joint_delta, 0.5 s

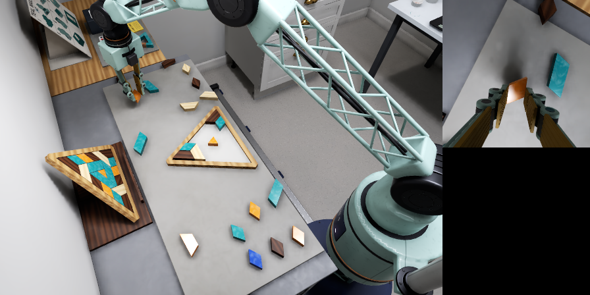R joints 11 53 64 0 62 13, 1003 -199 84, 2 -1 -100, -41 -91 0, 32. Torso joints 72. Base. Camera 401 526 926, 19 -55 -81, -95 -31 -1

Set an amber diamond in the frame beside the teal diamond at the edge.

R507400701503410544490 B500500500
